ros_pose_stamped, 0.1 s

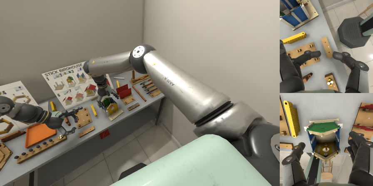R 632 7 105, 0 0 -100, 35 -94 0, 116, tips 0 -67 145, 23 66 147, 0 66 147, -23 66 147. L 511 216 116, -7 -52 -85, -97 25 -7, 27, tips 0 24 129, 23 -103 129, 0 -21 130, -23 -99 132. Base. Camera 129 -28 682, 62 -27 -74, -39 -92 0
right_pose: {position: {x: 0.6318, y: 0.0070, z: 0.1049}, orientation: {x: 0.984, y: 0.176, z: 0.000, w: 0.000}}
right_gripper: {position: 0.1158}
right_thumb: {thumb_x: 0.0000, thumb_y: -0.0675, thumb_z: 0.1450}
right_index: {index_x: 0.0230, index_y: 0.0656, index_z: 0.1466}
right_middle: {middle_x: 0.0000, middle_y: 0.0661, middle_z: 0.1465}
right_ring: {ring_x: -0.0230, ring_y: 0.0664, ring_z: 0.1467}
left_pose: {position: {x: 0.5108, y: 0.2163, z: 0.1157}, orientation: {x: 0.582, y: -0.765, z: 0.193, w: 0.195}}
left_gripper: {position: 0.0268}
left_thumb: {thumb_x: 0.0000, thumb_y: 0.0240, thumb_z: 0.1287}
left_index: {index_x: 0.0230, index_y: -0.1026, index_z: 0.1291}
left_middle: {middle_x: 0.0000, middle_y: -0.0205, middle_z: 0.1301}
left_ring: {ring_x: -0.0230, ring_y: -0.0993, ring_z: 0.1322}
base: {forward: 0.0000, left: 0.0000, turn_left: 0.000}

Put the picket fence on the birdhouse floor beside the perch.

right_pose: {position: {x: 0.6358, y: -0.0095, z: 0.1397}, orientation: {x: 0.984, y: 0.176, z: -0.002, w: 0.000}}
right_gripper: {position: 0.1159}
right_thumb: {thumb_x: 0.0000, thumb_y: -0.0680, thumb_z: 0.1452}
right_index: {index_x: 0.0230, index_y: 0.0652, index_z: 0.1474}
right_middle: {middle_x: 0.0000, middle_y: 0.0660, middle_z: 0.1466}
right_ring: {ring_x: -0.0230, ring_y: 0.0663, ring_z: 0.1468}
left_pose: {position: {x: 0.5196, y: 0.2284, z: 0.1236}, orientation: {x: 0.450, y: -0.875, z: 0.098, w: 0.146}}
left_gripper: {position: 0.0277}
left_thumb: {thumb_x: 0.0000, thumb_y: 0.0241, thumb_z: 0.1289}
left_index: {index_x: 0.0230, index_y: -0.1019, index_z: 0.1297}
left_middle: {middle_x: 0.0000, middle_y: -0.0214, middle_z: 0.1302}
left_ring: {ring_x: -0.0230, ring_y: -0.1031, ring_z: 0.1284}
